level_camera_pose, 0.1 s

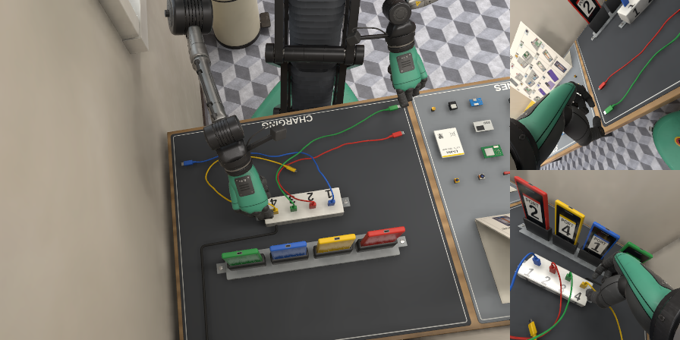R -60 918 264, 22 97 6, 15 3 -99, 13, tips 15 28 124, 16 67 125, 6 44 75, -10 40 66, -21 39 59. L 273 969 559, 16 99 4, -18 -1 98, 11, tips 18 -29 106, 17 -65 107, 6 -43 74, -10 -40 66, -21 -39 60. Base. Camera 1021, -9 93 35, 100 10 0
R485729316522597506515503401013t500500500i500500500m500500500r500500500l500500500 L568742390516599504482499598011t500500500i500500500m500500500r500500500l500500500 B500500500

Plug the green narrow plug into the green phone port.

R484723319522597506515503401012t500499500 Lr499500500l501500500
